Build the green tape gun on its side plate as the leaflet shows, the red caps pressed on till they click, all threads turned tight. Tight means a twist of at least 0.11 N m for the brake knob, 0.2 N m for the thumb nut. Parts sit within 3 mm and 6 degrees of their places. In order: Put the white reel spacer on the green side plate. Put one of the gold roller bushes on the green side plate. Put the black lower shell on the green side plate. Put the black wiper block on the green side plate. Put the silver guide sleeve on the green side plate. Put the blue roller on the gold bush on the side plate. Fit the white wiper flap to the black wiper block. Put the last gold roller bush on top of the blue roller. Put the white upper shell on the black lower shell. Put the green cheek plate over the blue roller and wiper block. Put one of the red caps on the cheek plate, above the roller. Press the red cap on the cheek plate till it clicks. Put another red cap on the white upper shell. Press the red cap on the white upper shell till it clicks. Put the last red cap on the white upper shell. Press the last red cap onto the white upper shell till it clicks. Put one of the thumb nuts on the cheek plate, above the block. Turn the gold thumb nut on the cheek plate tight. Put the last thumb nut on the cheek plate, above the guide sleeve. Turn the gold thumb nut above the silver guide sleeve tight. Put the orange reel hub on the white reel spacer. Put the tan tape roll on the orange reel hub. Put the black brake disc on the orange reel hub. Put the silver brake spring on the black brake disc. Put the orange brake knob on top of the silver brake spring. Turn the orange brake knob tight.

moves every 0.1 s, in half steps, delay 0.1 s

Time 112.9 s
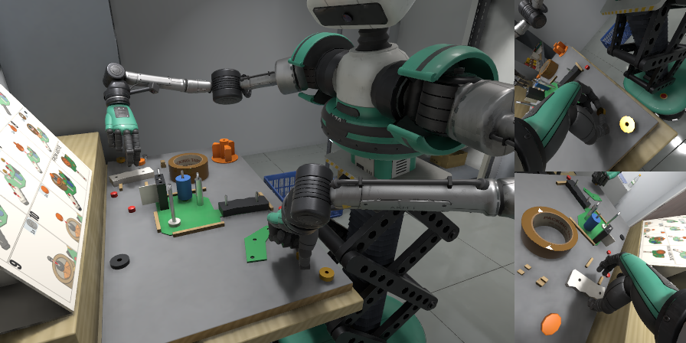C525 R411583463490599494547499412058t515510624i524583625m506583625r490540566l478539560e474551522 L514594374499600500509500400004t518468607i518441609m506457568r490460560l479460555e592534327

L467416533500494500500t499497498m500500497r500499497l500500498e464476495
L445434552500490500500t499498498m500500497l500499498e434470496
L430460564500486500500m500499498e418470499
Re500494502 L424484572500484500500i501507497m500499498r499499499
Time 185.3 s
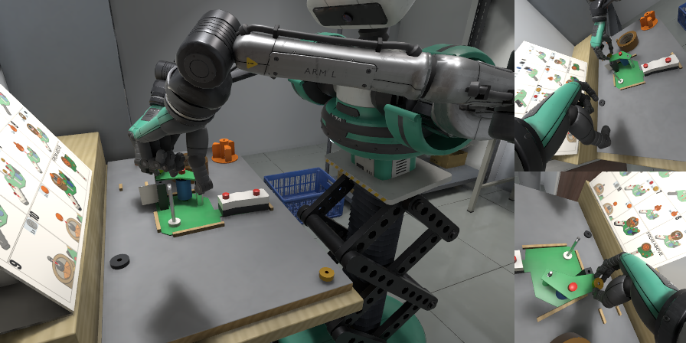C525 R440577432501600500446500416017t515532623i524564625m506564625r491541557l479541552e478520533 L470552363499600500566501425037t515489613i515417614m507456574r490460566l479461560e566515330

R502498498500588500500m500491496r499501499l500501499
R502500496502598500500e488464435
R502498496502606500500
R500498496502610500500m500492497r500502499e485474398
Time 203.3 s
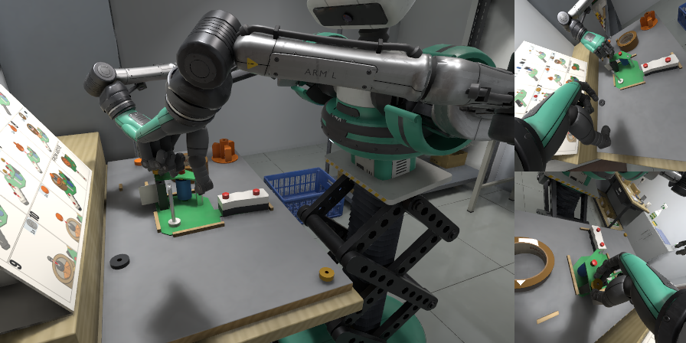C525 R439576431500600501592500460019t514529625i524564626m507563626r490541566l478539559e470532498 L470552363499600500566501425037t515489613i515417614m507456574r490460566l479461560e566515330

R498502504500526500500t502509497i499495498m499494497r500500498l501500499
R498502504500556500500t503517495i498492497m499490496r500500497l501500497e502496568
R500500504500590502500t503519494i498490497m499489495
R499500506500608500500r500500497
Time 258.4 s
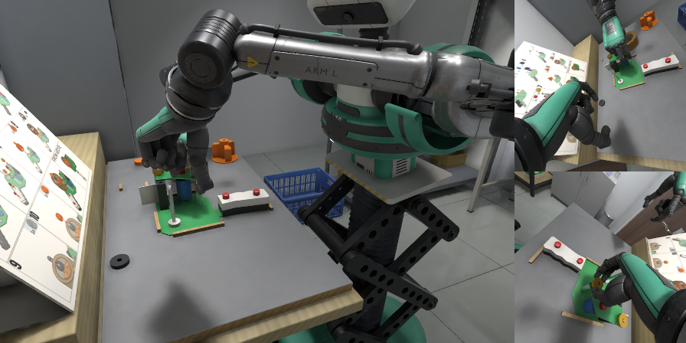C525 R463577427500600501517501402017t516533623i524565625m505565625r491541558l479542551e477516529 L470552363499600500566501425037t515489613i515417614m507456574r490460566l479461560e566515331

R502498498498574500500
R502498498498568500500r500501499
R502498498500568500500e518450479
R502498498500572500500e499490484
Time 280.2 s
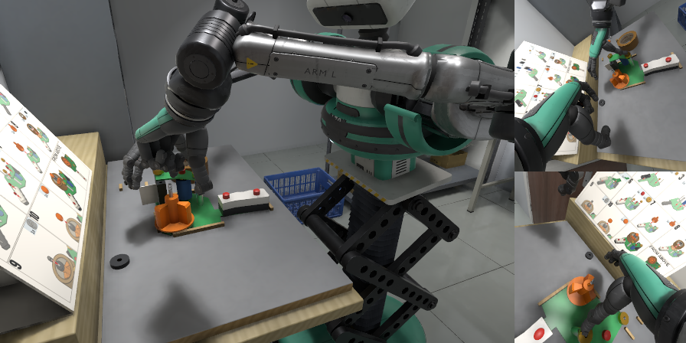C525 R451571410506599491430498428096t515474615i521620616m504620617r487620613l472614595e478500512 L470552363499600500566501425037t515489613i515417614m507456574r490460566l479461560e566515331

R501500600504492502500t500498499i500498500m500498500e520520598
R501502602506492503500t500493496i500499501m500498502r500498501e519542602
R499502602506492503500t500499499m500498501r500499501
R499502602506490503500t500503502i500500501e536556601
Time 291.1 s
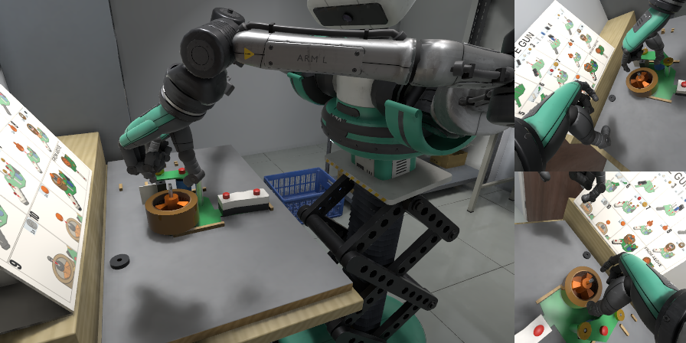C525 R451569413500600493429495429039t515510618i515583619m506544574r490540566l478539560e476508519 L460552366501600508597501476037t515489613i515417614m507456574r490460566l479461560e564510333

R478490564t501509488i501491489e516500554 L463500515510430499500e480462522
R478494564t502511495i502490496 L465500515510430501500e476456528
R480494565502500500500t501510498i501490499 L465500513510432503500e471456532
R478494566504502500500t501504500i501495500 L465500513510432505500e463468531
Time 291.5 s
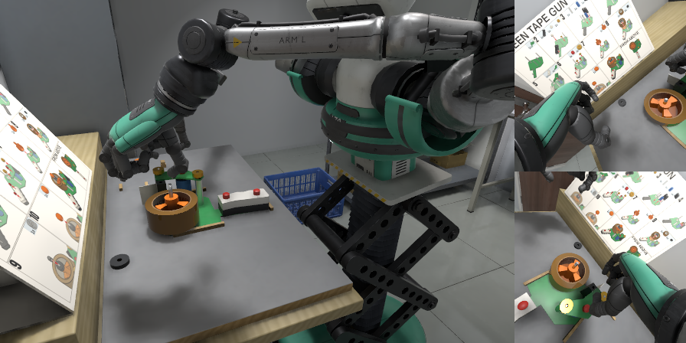C525 R447567427500600494429496430020t517522607i517571608m506544574r490540566l478539560e480509531 L452552369494599515597501526037t515489613i515417614m507456574r490460566l479461560e559501338

R478496566504502500500i501496500 L465500513510430505500e457482528
R478496564t500499500i500499500 L465502515510430505500e451482536
R478496564504500500500 L464502517509430507500e446476546
R478496566t500501500i500499500 L464502517507430509500e443476553
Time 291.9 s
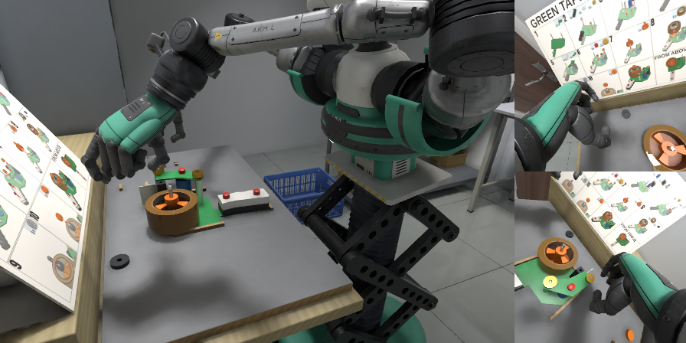C525 R442566441500600496428497430018t517523607i517568608m506544574r490540566l478539560e485512542 L444552372482597517571501570037t515489613i515417614m507456574r490460566l479461560e549497346

R478496564504502500500t500503499i501496499m500500499l501500499 L466504517505430510500e439482559
R478496564t500502500i500499500m499500500l501500500 L466514517505432510500e434492565
R478494564504502500500t500502499i500499499 L465526515503432510500e430502570
R481498561t500501500i499502500 L467546513503436510500e428518568
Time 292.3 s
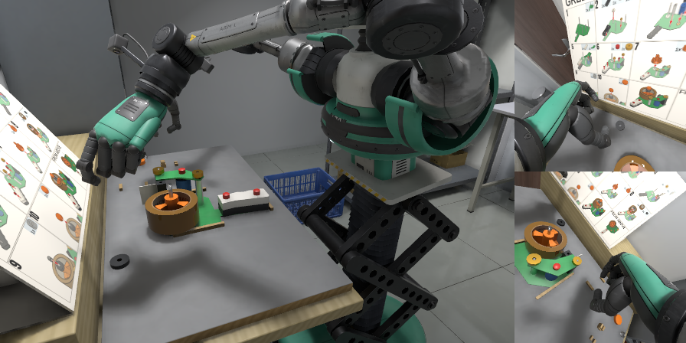C525 R437565455499600498428498431014t517525606i518566607m506544574r490540566l479539560e490516551 L436555375467594508528502596037t515489613i515417614m507456574r490460566l479461560e535495359

R481502553t500501500 L473572514501446510500
R486506543m501500500 L483594509499462506500e441566529
R489510535502500500500 L492606503500480504500e456582500
R492508523 L498608498e473572488
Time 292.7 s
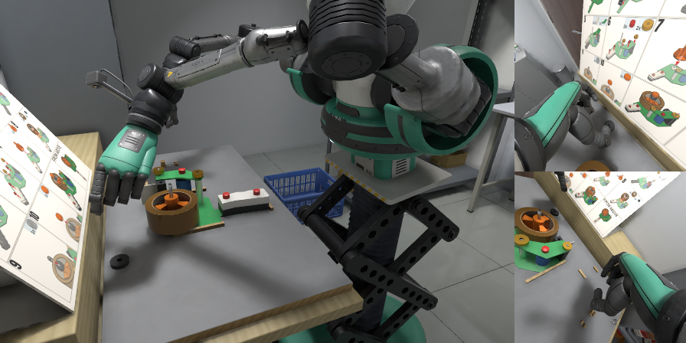C525 R434566464499600499427499431014t517526606i517567607m506544574r490540566l479539560e494519555 L432571377462592498500502600037t515489613i515417614m507456574r490460566l479461560e524502367

R495502510 L500604496e483562490
L504594498e485564491
L502570500
L502544500
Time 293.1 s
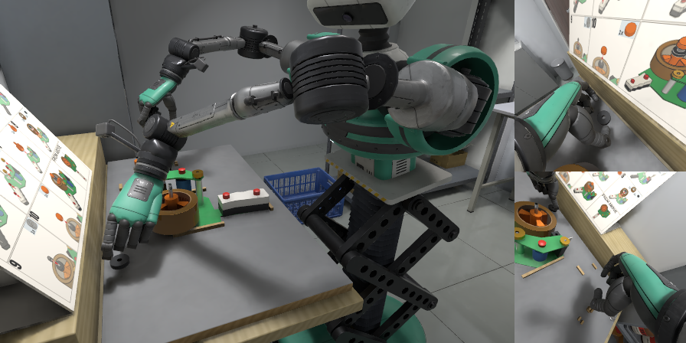C525 R433567466499600499427499431014t517526606i517567607m507544574r490540566l479539560e495521557 L431592377461592498499502600037t515489613i515417614m507456574r490460566l479461560e519518365

L500518500
hold
hold
R502500500
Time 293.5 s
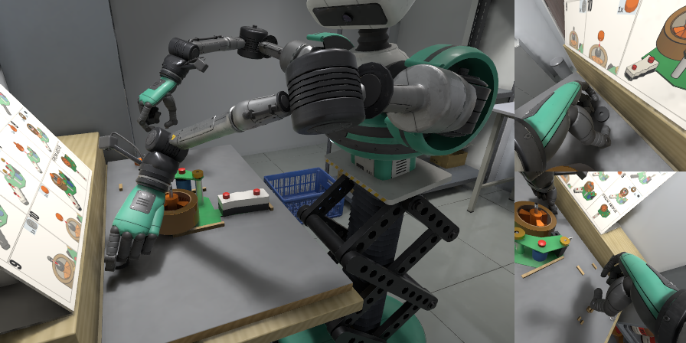C525 R433567466499600499427499431014t517526606i517567607m507544574r490540566l479539560e495521557 L431596377461592498499502600037t515489613i515417614m507456574r490460566l479461560e519521365

L500504498t501495494i501505494
L502516498t502489493i502510494
L502524496t502489494i502511495
L502524498t501491497i501510498
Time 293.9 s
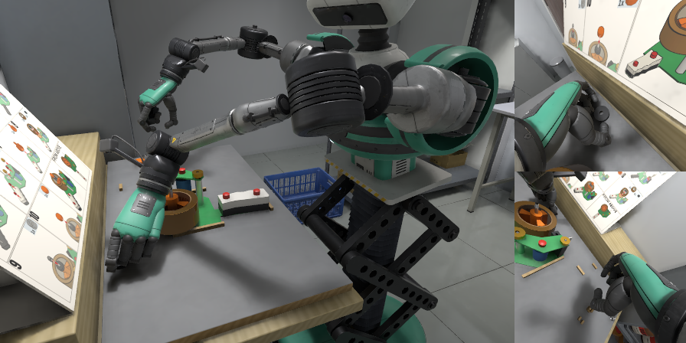C525 R433567466499600499427499431014t517526606i517567607m507544574r490540566l479539560e495521557 L432599376461592498499502600024t516480607i517426608m507456574r490460566l479461560e518523365

L500516500t500498499
Li500504500e500512496
L500502500t499505500i500501500
Lt500501500i501502499m500500498r500500499l500500499
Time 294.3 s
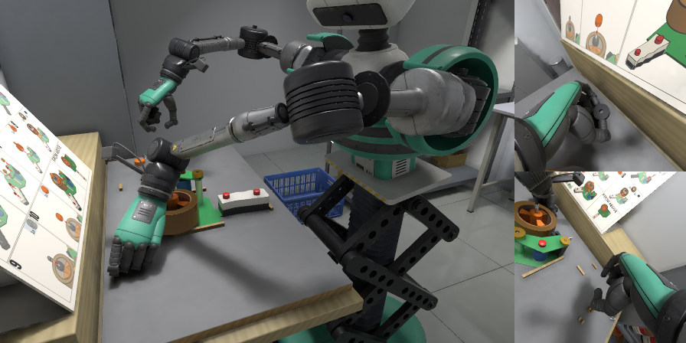C525 R433567466499600499427499431014t517526606i517567607m507544574r490540566l479539560e495521557 L431601376461592498499502600019t517478606i517432608m507456574r490460566l479461560e518525364

Lt500498500i501504499m500500497r500500497l501500497
Li500505499m500500497
Lt500496500i500504499m500500497r500500497
Lt500497499i501505498m500500497r500500497l501500497
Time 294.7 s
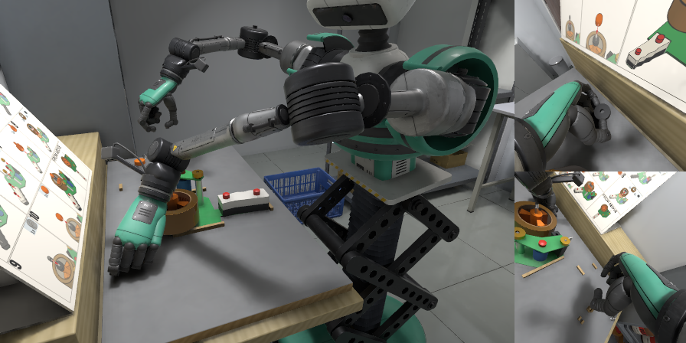C525 R433567466499600499427499431014t517526606i517567607m507544574r490540566l479539560e495521557 L431601376461592498499502600017t517477606i517434608m507456571r490460563l479461557e518525364

L500490500t500496499m500500497
L500464500i501506497m500500497r500500497
L500436500t499498498i500505498m500500497r500500497l500500498
L502414500t499500499i500503499m500500497r500499498
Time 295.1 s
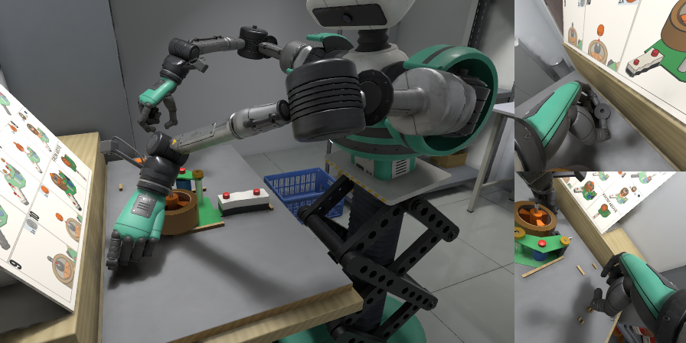C525 R433567466499600499427499431014t517526606i517567607m507544574r490540566l479539560e495521557 L431596376461592498499502600017t517476607i517434608m507456568r491460560l480461555e519524364

L507404509500508500500l500499499
L514404523500522500500r499498500l500499500
L525420538500536500500t500499499i501504499
L536442553500550500500t500498498i501504498r499499499l500499499e543460464
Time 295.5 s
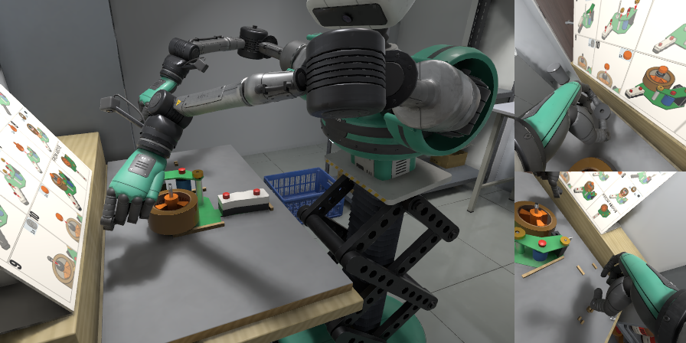C525 R433567466499600499427499431014t517526606i517567607m507544574r490540566l479539560e495521557 L434576380461592502509502600017t517477607i517434608m507456565r490459559l479460553e523515360

L541466564500560500500t500497498i501505498m500499499r500499498e546472460
L543484566500564500500t500496498m500499498l500499498e546484458
L543496566500564500500i501506497e539494463
L543500566500564498500r500499499e535500467
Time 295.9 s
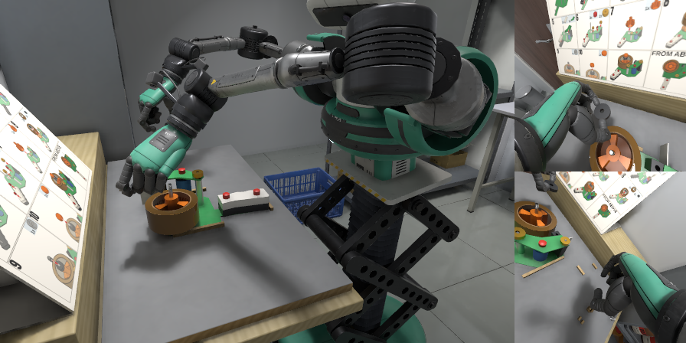C525 R433567466499600499427499431014t517526606i517567607m507544574r490540566l479539560e495521557 L443570394465592517551503586017t517476607i517433608m507455564r490458557l478459552e533509352

L539506562502558498500i501507497m500500499e526506474
L530514547502546500500e520508480
L520518530502530500500
L509512513t499498498i501506497
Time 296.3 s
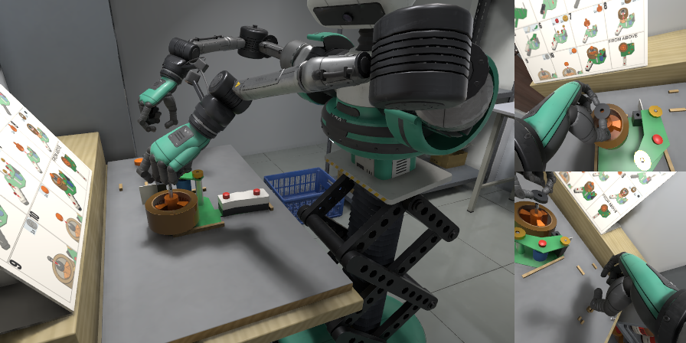C525 R433567466499600499427499431014t517526606i517567607m507544574r490540566l479539560e495521557 L451573406476593529580503559017t517476607i517433608m507455563r490457556l478459551e539510345

Lt499500499i501504499
Lt499501499m500500502r500500501l500500501
Lr500501502
L500502498m500501503l501501502
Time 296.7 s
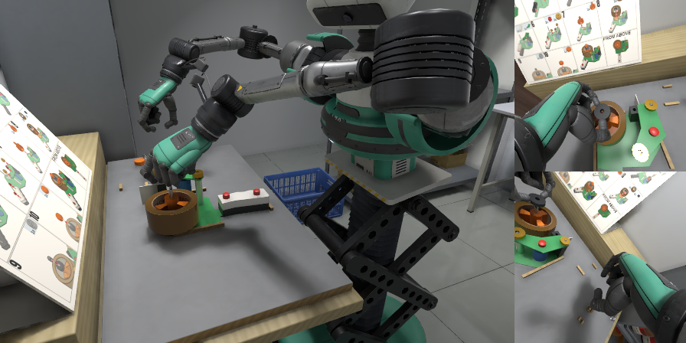C525 R433567466499600499427499431014t517526606i517567607m507544574r490540566l479539560e495521557 L451573407476592530581502559018t516478607i518434608m507455564r490457557l478459552e539510345

L501508492498500498500t500499499i500502499r500501502
L501510490
L501510494
L500510498t500497499i501503499m500500501
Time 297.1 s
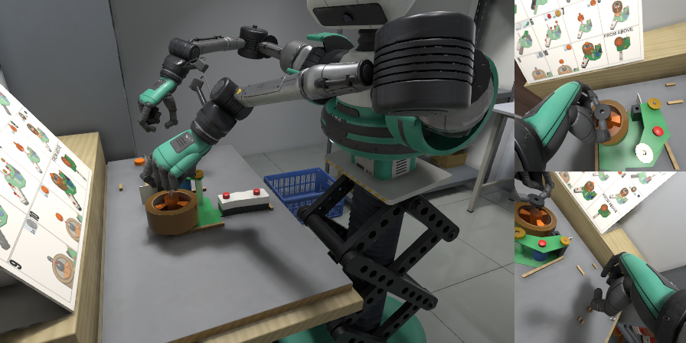C525 R433567466499600499427499431014t517526606i517567607m507544574r490540566l479539560e495521557 L451575405477593529581502559018t516478606i517434608m507456566r490458559l479460553e539511345

L500512500
L500518502
L500526500
L500530500
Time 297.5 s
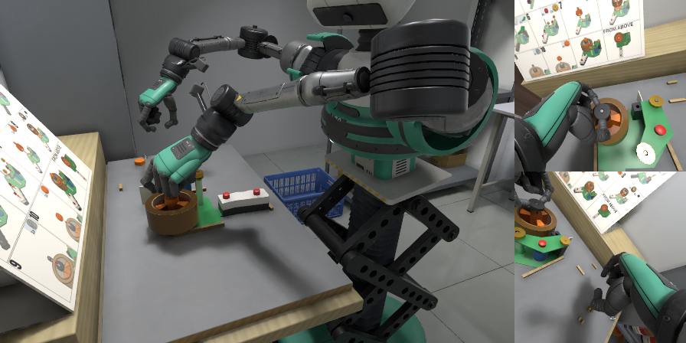C525 R433567466499600499427499431014t517526606i517567607m507544574r490540566l479539560e495521557 L451579405477593529581502559017t516477607i518434608m507456567r490458559l479460554e538512345

L502524500
L502516500
hold
hold
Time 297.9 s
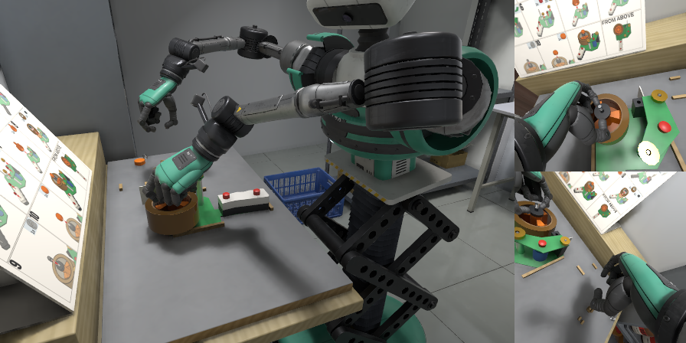C525 R433567466499600499427499431014t517526606i517567607m507544574r490540566l479539560e495521557 L451583405477593529581502559017t516477607i518434608m507456567r490458559l479460554e537515345

hold
L500498500t500499500i500503499
L500496500t500499500i500501500
L500494500t500501500i500499500
L500492500t500502500i500498500
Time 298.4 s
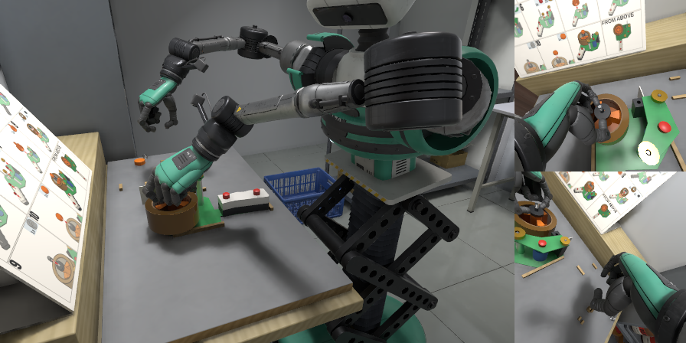C525 R433567466499600499427499431014t517526606i517567607m507544574r490540566l479539560e495521557 L451583405477593529581502559017t516477607i518433608m507456567r490458559l479460554e537515345

L500486500t500503500i500497500e504486502
L502480500t500504500i500496500
L502484500t499505500i499493500m500500504r500501503l500501502
Lt500502499m500500505r500501505l500502503
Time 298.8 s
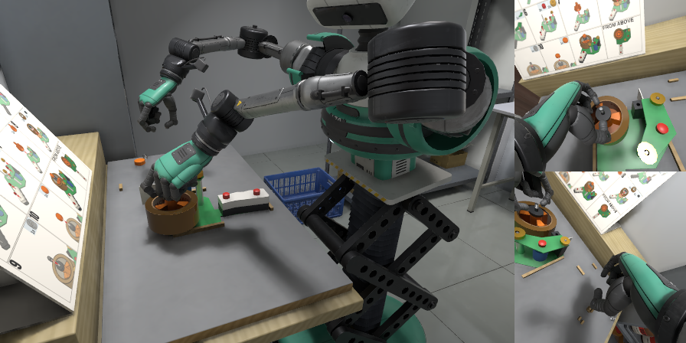C525 R433567466499600499427499431014t517526606i517567607m507544574r490540566l479539560e495521557 L451579405477593529581502559024t516481607i518429608m507456568r490459560l479460554e538512345

Li499496499m500500506
Lt500499500r500500504l501501502
R500494500 L502498498500502500500l500500502
R498472504500504498500 L515492487496508498500m500500501
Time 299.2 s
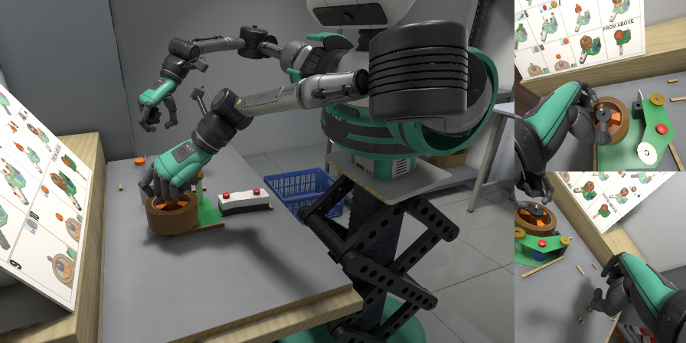C525 R433567466499600499427499431014t517526606i517567607m507544574r490540566l479539560e495521557 L451579405477593529581502558026t516482607i517425607m507456573r490459565l479462557e538512345

R491452513500512498500 L530486472492516495500
R473460540496532496500 L548478454489524493500l500500501
R454480564490552495500 L561474443485532491500l501500501e580488459
R445496578488562495500 L568470438481536490500e590492459
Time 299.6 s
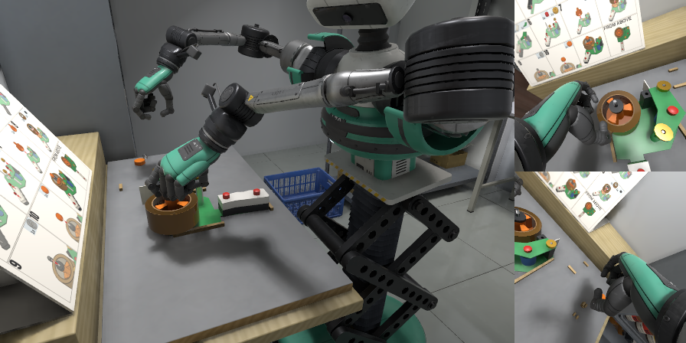C525 R428560474502600496414499449014t517526606i517567607m507544574r490540566l479539560e497521558 L461575396486596524590502544026t516481607i517425607m507456574r490459565l478462559e551510337

R443502583488564495500 L570470438479536492500e593498464
R443508581488564495500 L572470436479536492500
R445520578490562497500 L574470436479538492500
R452544568492556499500 L572470434478538494500
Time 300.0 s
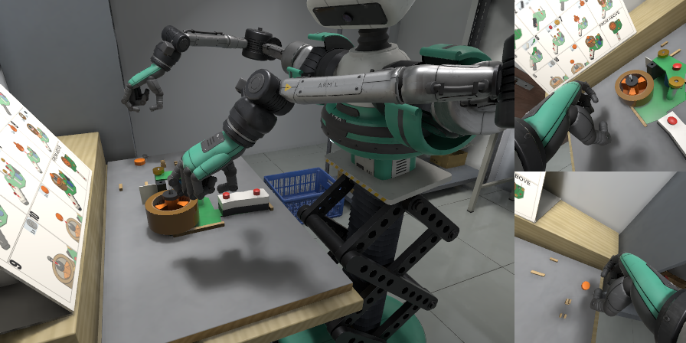C525 R417561489502599487401500488014t517526606i517567607m507544574r490540566l479539560e499523560 L474570384495599513598502522026t516481607i517425607m507456574r490459566l479461559e566511332

R461568557492546501500 L570474438478536496500
R477590534496528502500 L556488451482528498500
R489600517498514502500 L539502465488520499500
R496602504 L520506482
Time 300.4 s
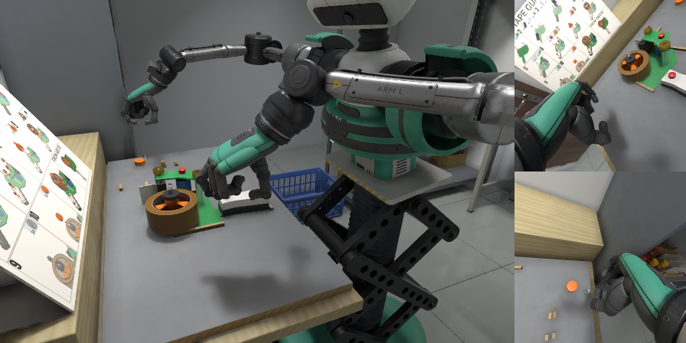C525 R410576498498598482401500516014t517526606i517567607m507544574r490540566l479539560e499526561 L488566371498600500600502499026t516481607i517425607m507456574r490459566l479461559e585520328

R500596500
R502576500
R502554500
R502526498
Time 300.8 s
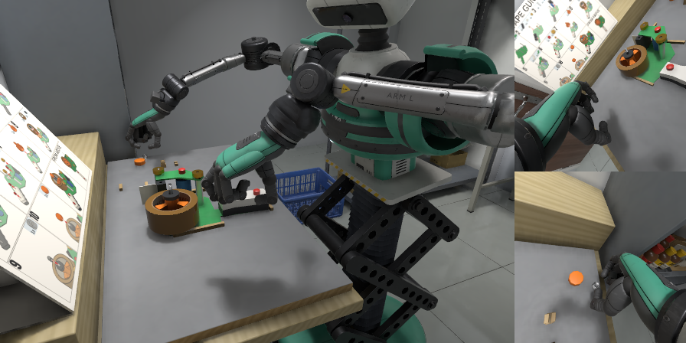C525 R409596498497598482401500517014t517526606i517567607m507544574r490540566l479539560e497530560 L489567370499600498600501496026t516481607i517425607m507456574r490459566l479461559e589522327

R502508498
hold
hold
R498508504502500500500
R496518506
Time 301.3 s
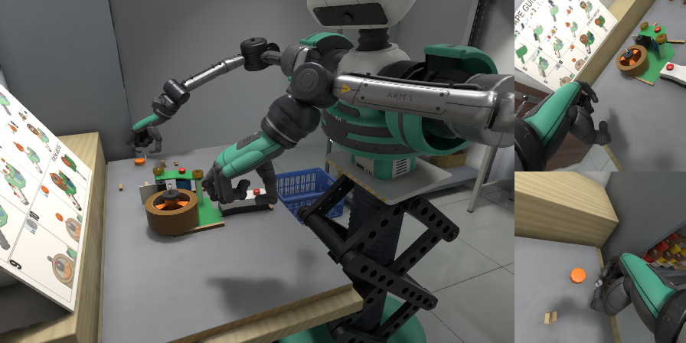C525 R409597498497598482401500517014t517526606i517567607m507544574r490540566l479539560e497531560 L489567370499600498600501496026t516481607i517425607m507456574r490459566l479461559e589522327

R498522504
R500518502
R500510500
hold
